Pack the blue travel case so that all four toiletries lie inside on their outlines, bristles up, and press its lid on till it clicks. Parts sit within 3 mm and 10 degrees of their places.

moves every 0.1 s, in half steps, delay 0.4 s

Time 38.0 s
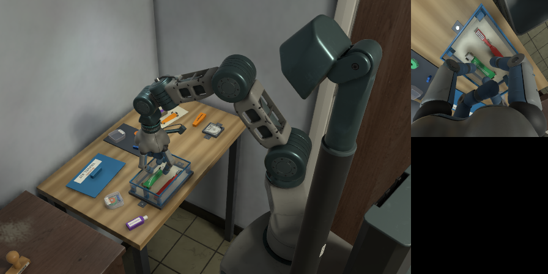C541 R464747497500600500448500415026t500477658i543500658m500522657r524500599e523649474

R500498506502508502500
R500494514506518506500
R500488528512532514500
R503486540516546522500
R505480552518558532500e552486491
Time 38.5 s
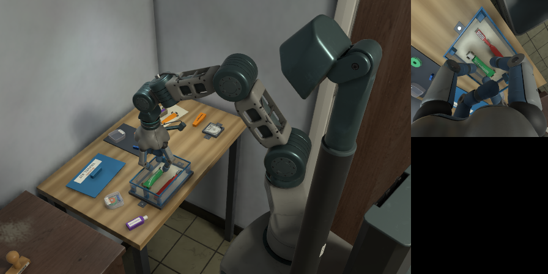C541 R464745497500600500448500415025t500478658i543500658m500522658r524500599e524648474

R505478558518566538500e556486489
R505476562515568544500e550488493
R503480564511568546500e542490495
R503484566505570544500
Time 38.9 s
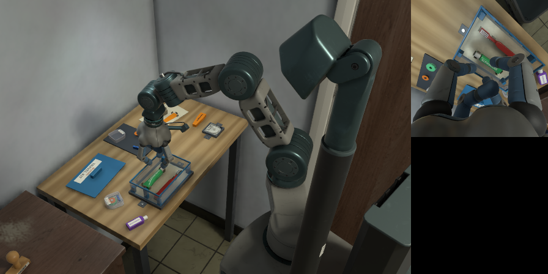C541 R463743503491599509430500428025t500478658i543500658m500522658r524500599e529646473

R503486570497570542500
R501492574489572538500
R501496578482576536500
R499500578478576534500
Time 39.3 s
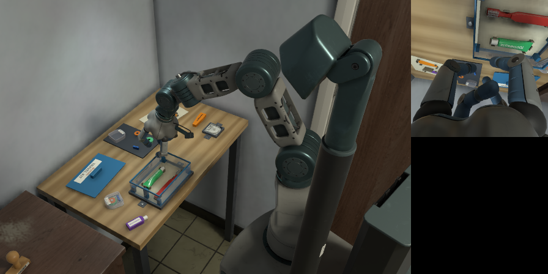C541 R464738516472592528407481469025t500478658i543500658m500522658r524500599e539643471

R499500578476576536500
R501500580476576536500
R501500580477576538500
R501504580475576538500e489528538
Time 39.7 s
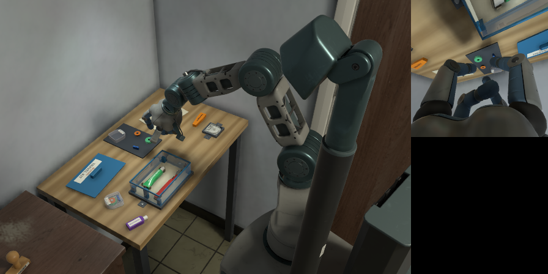C541 R464736532465585540413455521025t500478658i543500658m500522658r524500599e540644475

R501510580473574538500
R501518580468572536500
R499526580464572536500
R499534580458572535500
